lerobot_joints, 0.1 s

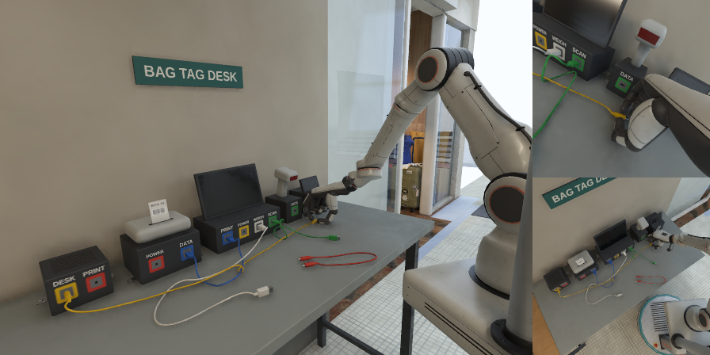R joints -2 33 109 -79 -40 81, 669 188 851, 3 30 -95, 80 57 20, 5, tips 25 48 154, 25 86 156, 9 62 105, -14 57 94, -31 56 84. Torso joints 499. Base. Camera -337 626 1268, 95 -23 -20, -25 -97 -5
{"j1.pos": -2.2, "j2.pos": 32.7, "j3.pos": 109.0, "j4.pos": -78.6, "j5.pos": -39.8, "j6.pos": 81.0, "grip.pos": 4, "thumb_x.pos": 25.2, "thumb_y.pos": 48.0, "thumb_z.pos": 153.9, "index_x.pos": 25.1, "index_y.pos": 86.3, "index_z.pos": 156.4, "middle_x.pos": 9.3, "middle_y.pos": 62.0, "middle_z.pos": 105.4, "ring_x.pos": -13.9, "ring_y.pos": 57.0, "ring_z.pos": 94.0, "little_x.pos": -30.6, "little_y.pos": 55.8, "little_z.pos": 84.2, "t1.pos": 499.1, "forward.pos": 0.0, "left.pos": 0.0, "turn_left.pos": 0.0}

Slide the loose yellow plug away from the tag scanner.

{"j1.pos": -2.6, "j2.pos": 32.1, "j3.pos": 108.2, "j4.pos": -85.7, "j5.pos": -37.9, "j6.pos": 87.4, "grip.pos": 5, "thumb_x.pos": 23.9, "thumb_y.pos": 46.6, "thumb_z.pos": 154.6, "index_x.pos": 24.8, "index_y.pos": 86.6, "index_z.pos": 156.9, "middle_x.pos": 9.2, "middle_y.pos": 62.1, "middle_z.pos": 105.6, "ring_x.pos": -13.9, "ring_y.pos": 57.1, "ring_z.pos": 94.2, "little_x.pos": -30.0, "little_y.pos": 55.8, "little_z.pos": 83.7, "t1.pos": 498.9, "forward.pos": 0.0, "left.pos": 0.0, "turn_left.pos": 0.0}
